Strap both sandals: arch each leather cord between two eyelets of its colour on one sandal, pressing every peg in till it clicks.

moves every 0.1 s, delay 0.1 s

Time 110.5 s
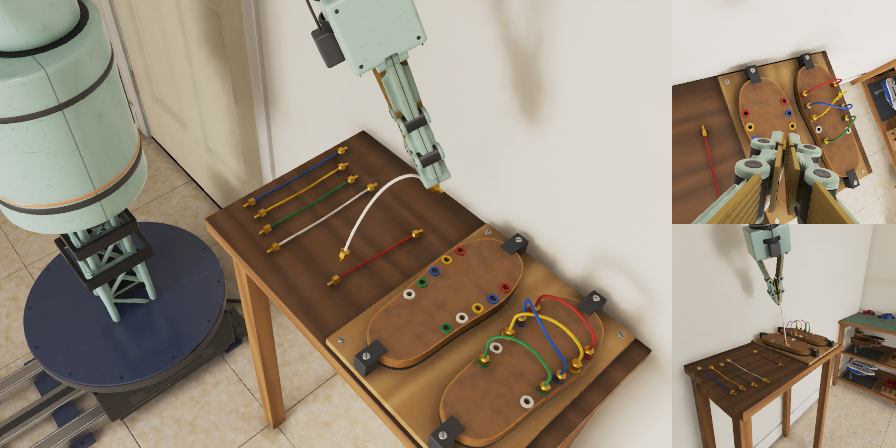C549 R527631384539589478514470406003e442454435

R501492449503519509500
R502495450505519508500
R500501454507518507500
R500505458509516506500
R499508462510515505500
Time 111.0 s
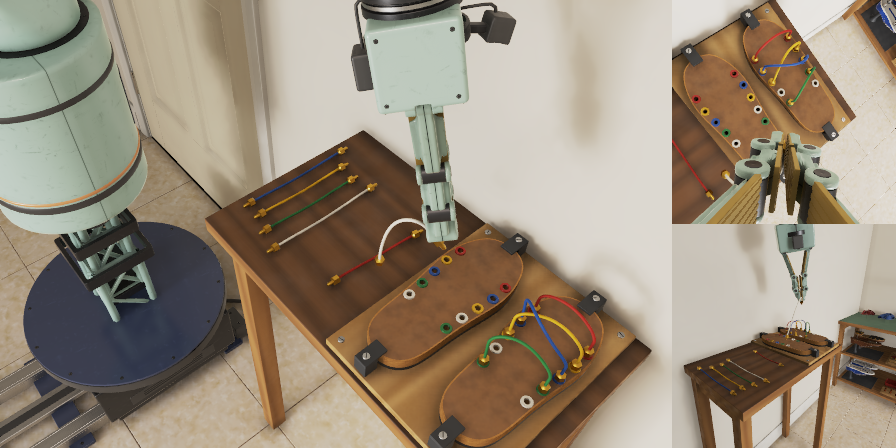C549 R527630360518596479487481403003e447460426

R500511465511515503500
R501517471512514503500
R501521476513513504500
R505526479514511505500
R509529481514510506500
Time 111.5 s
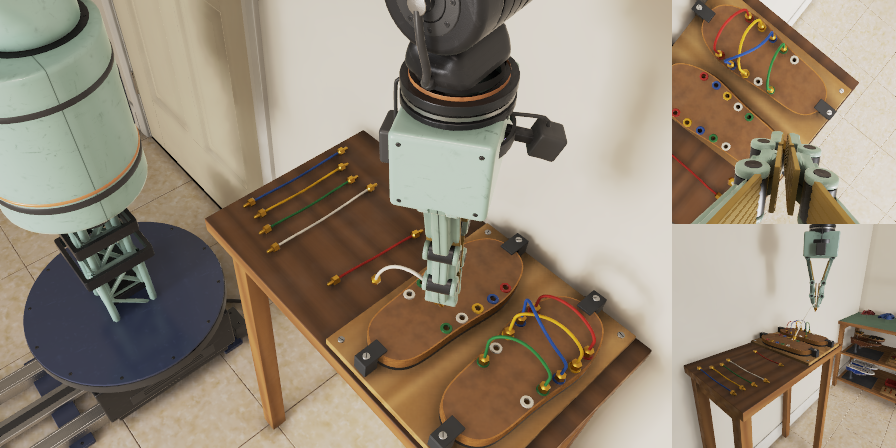C549 R527637345507600499464502407003e454473407

R516531484511507509500
R523530487508503511500
R527528490505500512500
R528525491503500512500
R528523492502500512500
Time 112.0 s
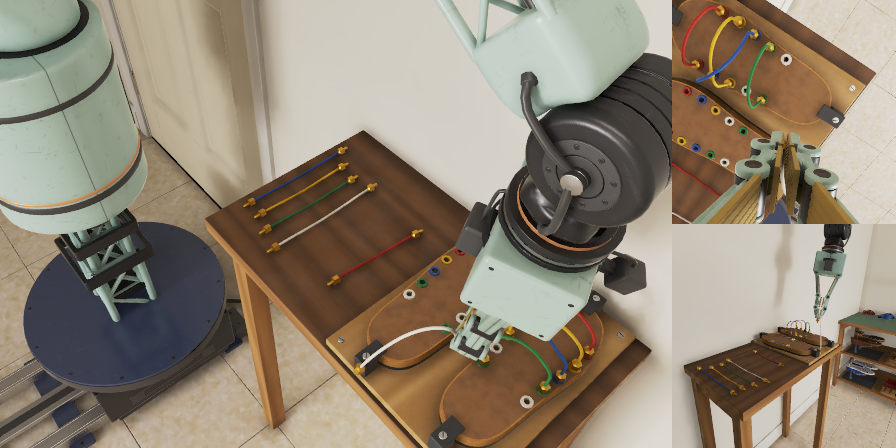C549 R536652337489598517455510411003e471500389

R529521493502499512500
R528521494501499511500
R525518495500500511500
R523517496500501510500
R524519496500501508500
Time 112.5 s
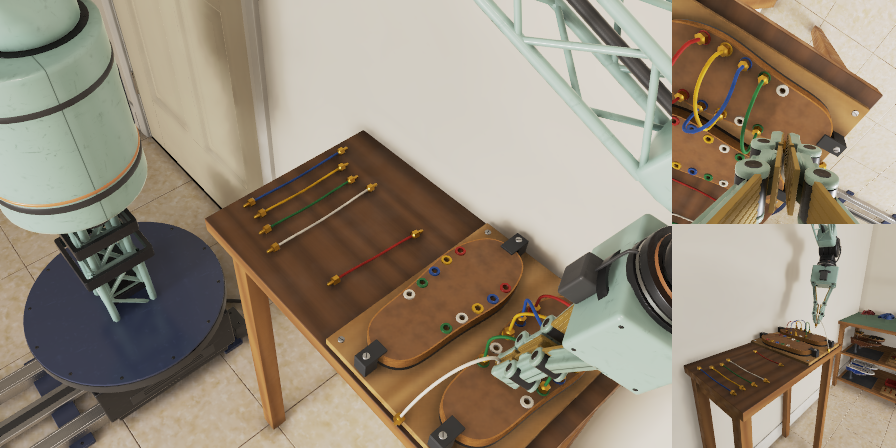C549 R550661334469593520453504412003e490532384

R524520495499500505500
R522518496
R518515497
R511509498499500500500
hold
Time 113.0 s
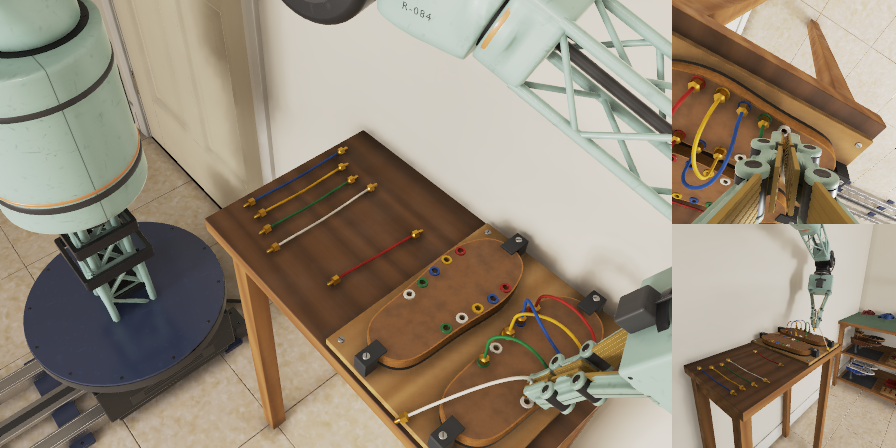C549 R560669332462590520453500412003e500560383

R501501500
hold
hold
hold
hold
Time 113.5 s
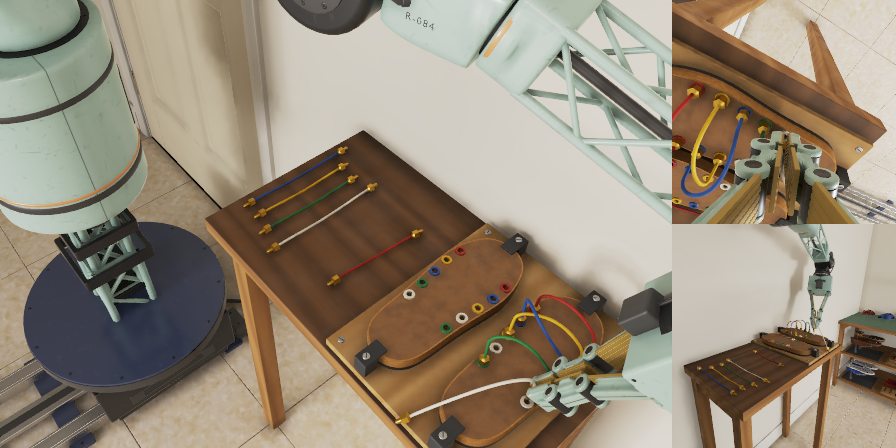C549 R561670331462590520453500412003e501563383

R501502499
R501504499
R501506500
R500505500
R500505500
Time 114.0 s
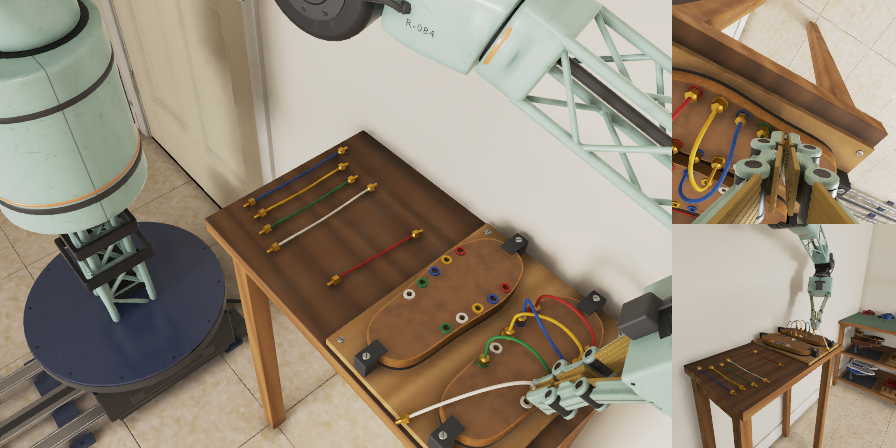C549 R561671331462590520453500412003e501564383

R500505500
R500506500
R500507500
R500508500
R499510501
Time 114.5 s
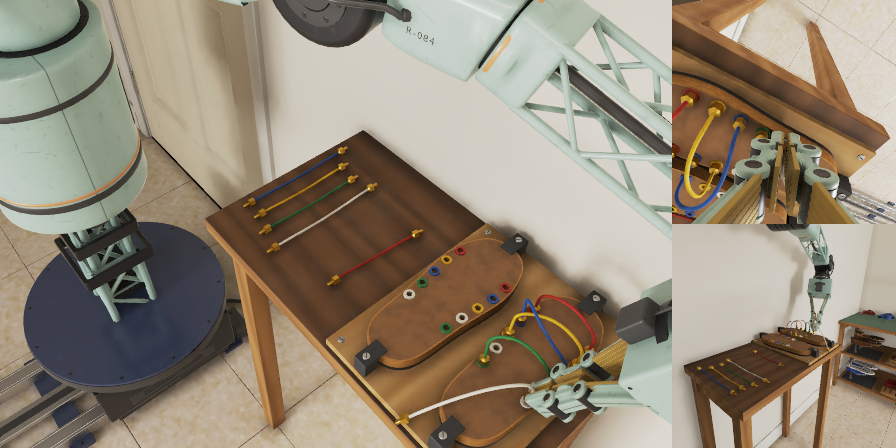C549 R561674331462590520453500412003e501566382

R498512501
R498513501
hold
hold
R500505500
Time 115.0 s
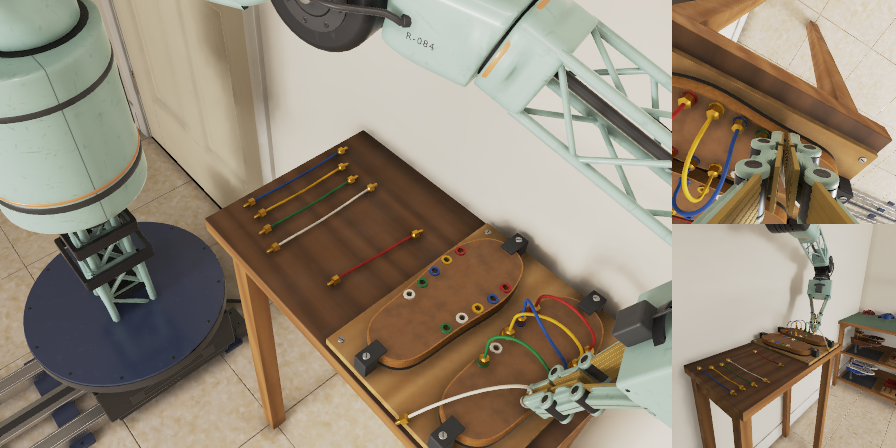C549 R561675331462590520453500412003e502567382

R500500500
R500498500
R500498500
hold
hold
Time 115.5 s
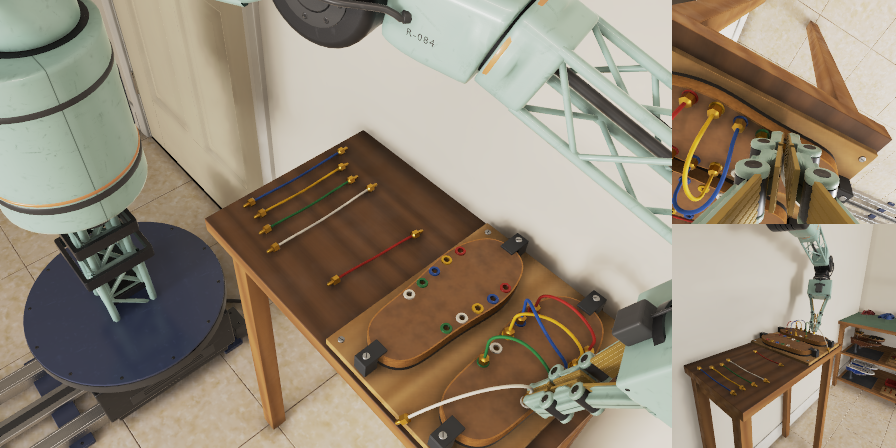C549 R561675331462590520453500412003e501566382

hold
R501500499
R501502500500500500507
hold
R500501500
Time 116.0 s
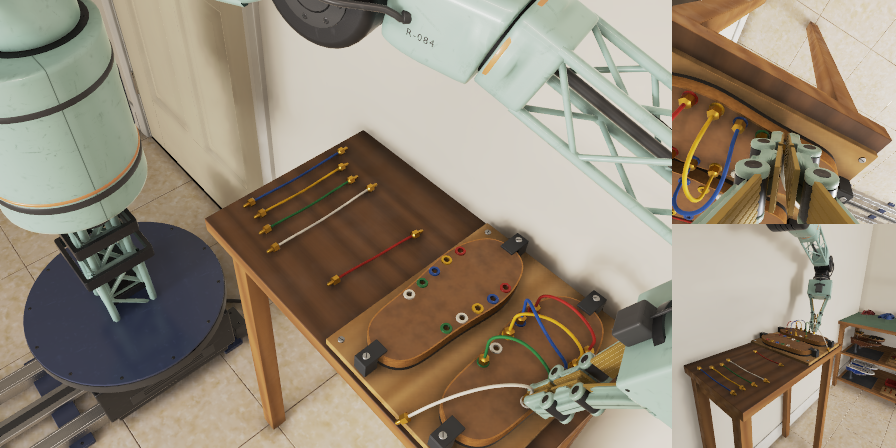C549 R561675331462590520453500412003e501566382

hold
R500499500
R502492499
R503484497500499499513
R497475497499496498500
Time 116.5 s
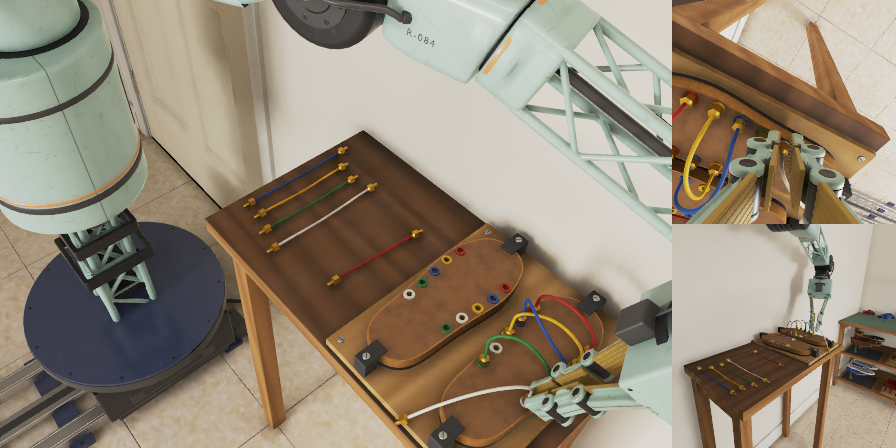C549 R561673331462591520453500412013e501566382

R487470499499494497500
R479469500498492496500
R474474500498491495500
R471478501498491495500
R465488502498490495500
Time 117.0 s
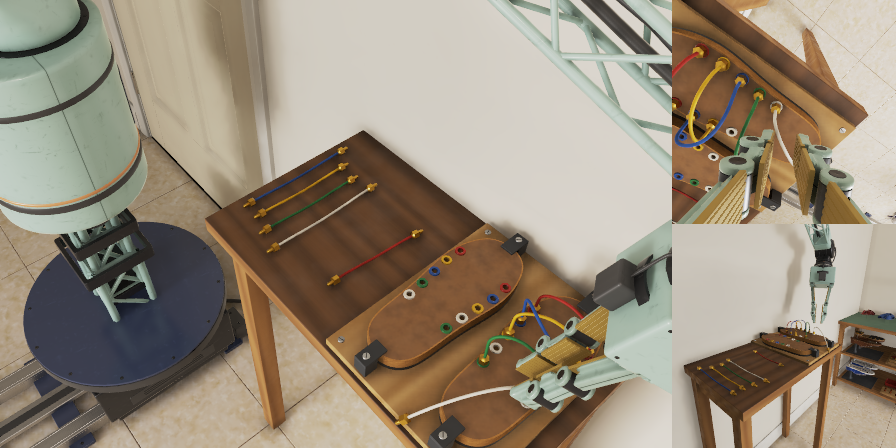C549 R552660331466593513464500407023e495540385

R460501502498488494500
R458514502498488494500
R460520501499489494500
R467522501499492496500
R474521501500494497500
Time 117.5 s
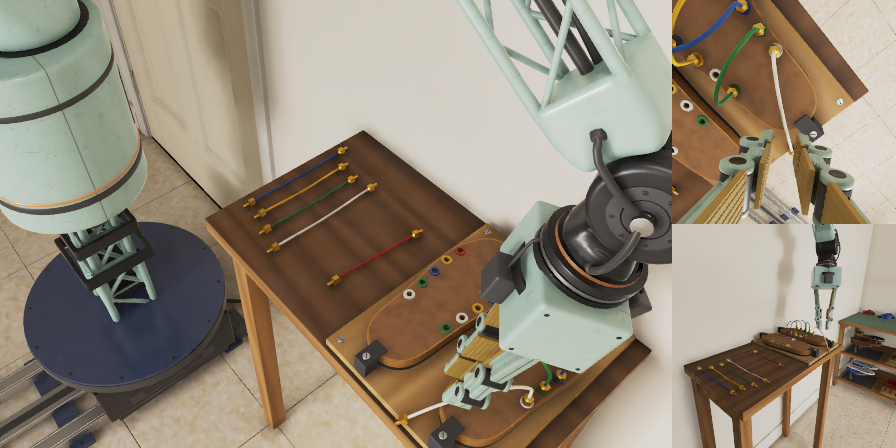C549 R532664332475597504483500401023e482513389

R484518501
R490516500500499500500
R496511500
hold
R500500500
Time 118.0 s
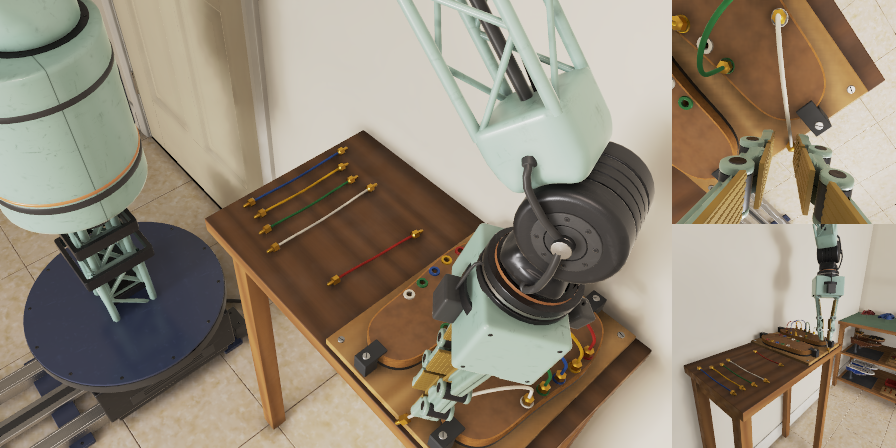C549 R526672332477597503487500401023e479511387

hold
hold
R499501499500499498500
R497502498499497494500
R494503497499496491500
R492504497499495488487
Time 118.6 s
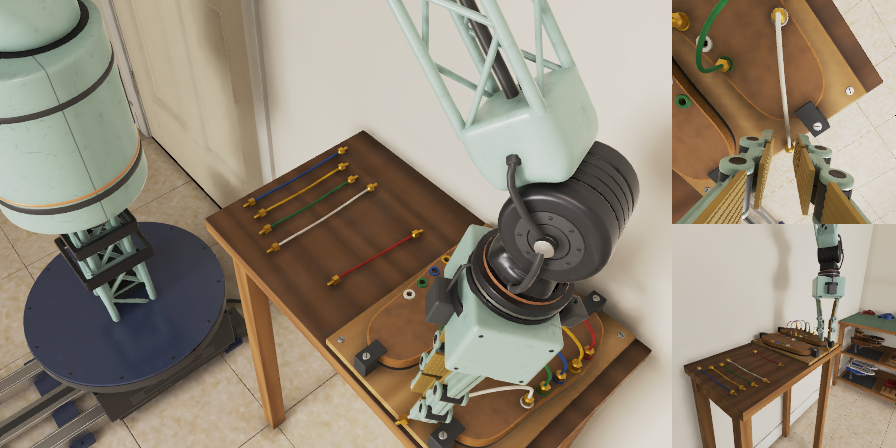C549 R525673331481598502490500401023e477509387

R493508496499496488500
R493512497500497490500
R497515498500498494500
R498514499
R499509500
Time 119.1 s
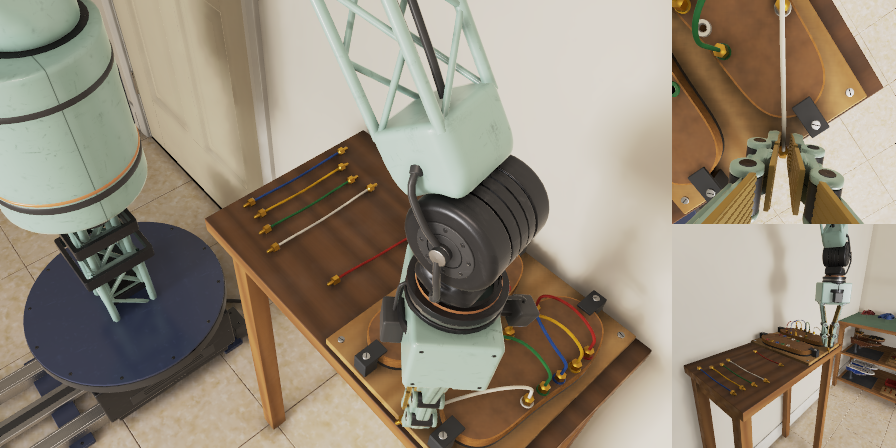C549 R522678330496600500495500400010e470504384

R500504500
R500501501500500500490
hold
hold
hold
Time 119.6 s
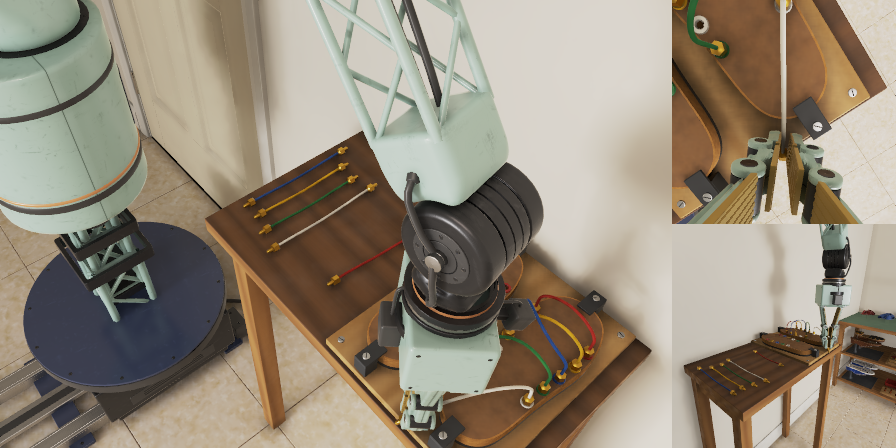C549 R522679330497600500495500400005e470505384

R500503500
hold
hold
R503494500
R506485501500501499500
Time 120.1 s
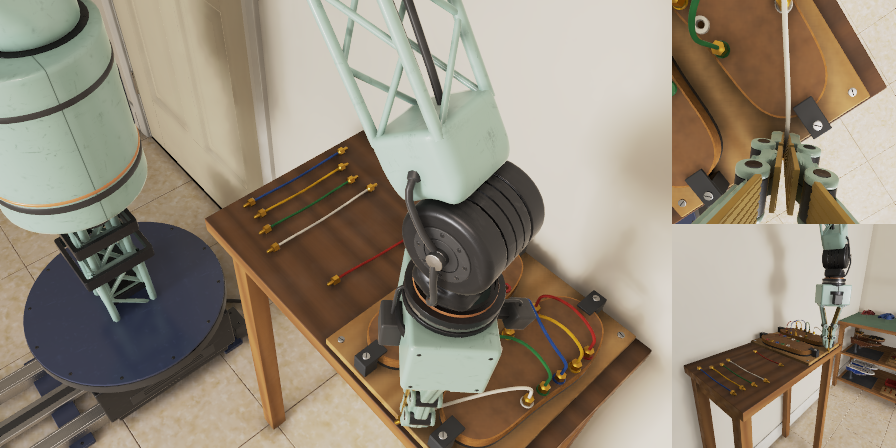C549 R522679330496600500495500400003e470505384

R507478501498504496500
R506478501496509492500
R505480501496512489500
R504480502496514488500
R505480503496514488500
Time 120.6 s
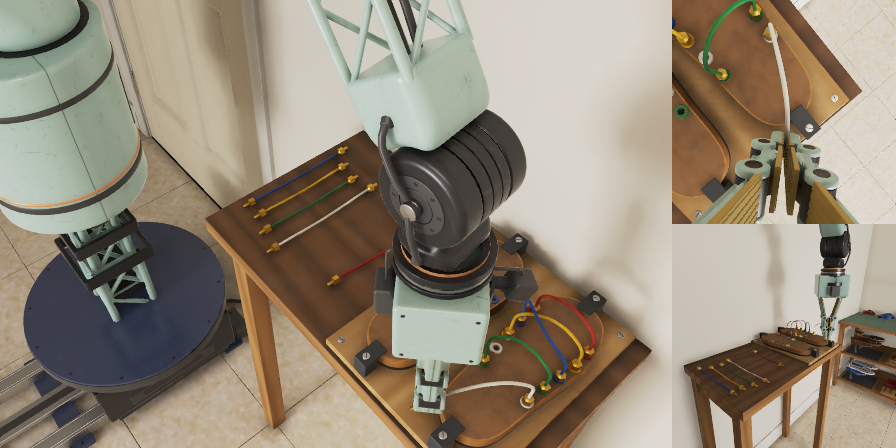C549 R525669331508600494482495402002e466496388

R507481506496514488500
R510483510495514488500
R511487515495514488500
R512490520495515488500
R514493523495515489500
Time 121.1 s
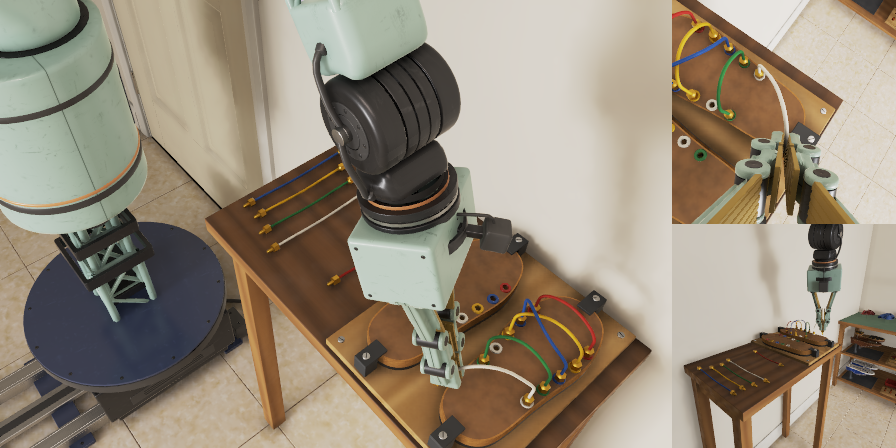C549 R530661336526595481456494410002e459484396

R516497527495514489500
R517500531495514489500
R516502532495514488500
R517503531494514488500
R518507528494512489500
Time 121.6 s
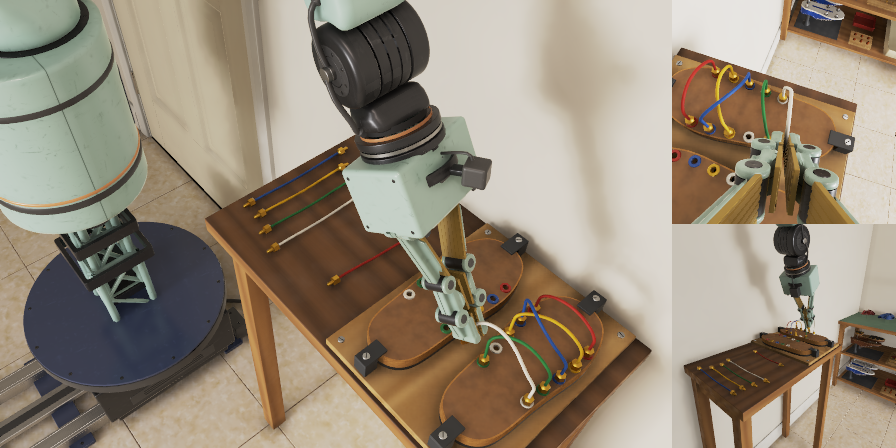C549 R538660350537585464433498426002e465480409

R519509524494510491500
R518513512495506494500
R518516499
R514515491
R509511490
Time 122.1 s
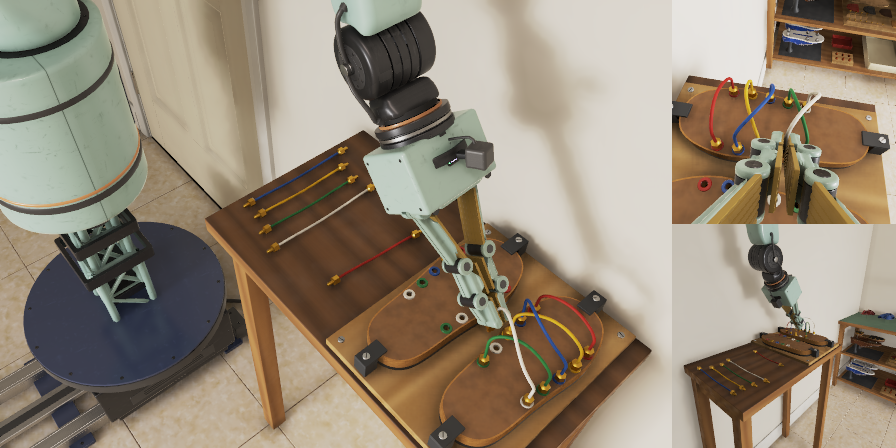C549 R547666356541578452424500435003e479488417

R504505494
hold
hold
hold
hold
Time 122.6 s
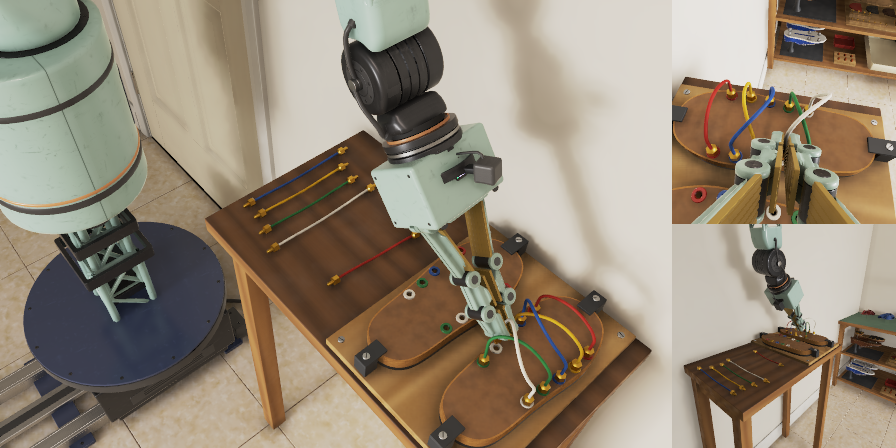C549 R548668354541578453425500434003e480491414

R500502499
R501505499
R501507499
R500506500
R500505500
R500505500
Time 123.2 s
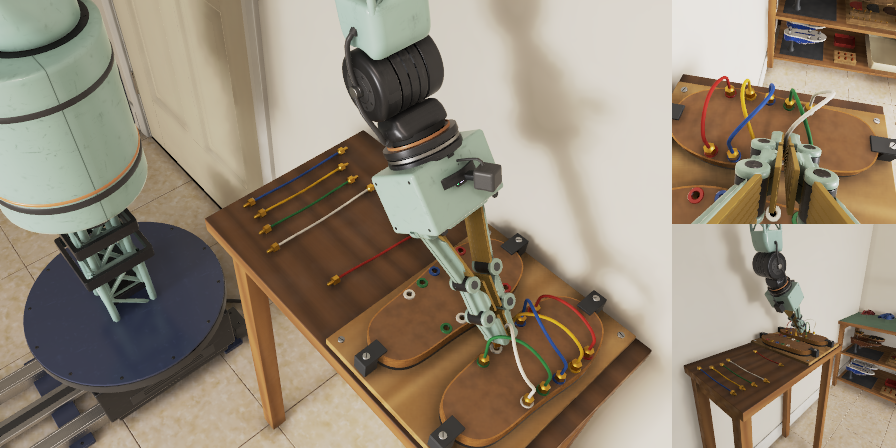C549 R549670354541578453425500434003e482493413

R500506500
R499507501
R500508500
R500509499
R501511498
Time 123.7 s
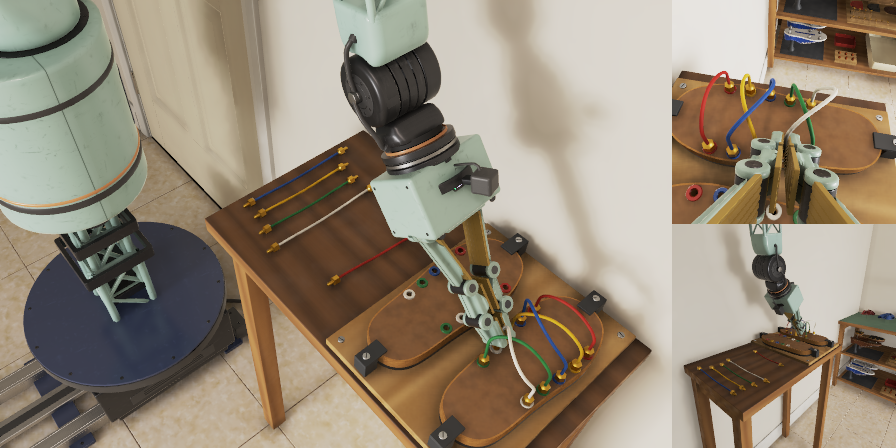C549 R548672354541578452425500434003e483494413

R502512498
hold
hold
R501512499
R501514499
